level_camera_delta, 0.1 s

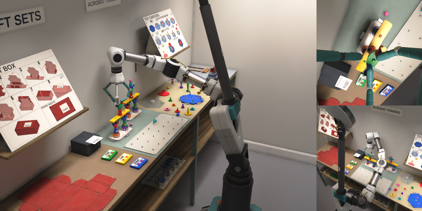R -225 828 1867, 0 100 -1, 90 -1 -44, 31, tips 0 -22 167, 17 12 167, -18 12 168. Camera 1002, 0 40 91, 100 0 0

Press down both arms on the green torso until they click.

R498507502501500500512i507505510m494506509
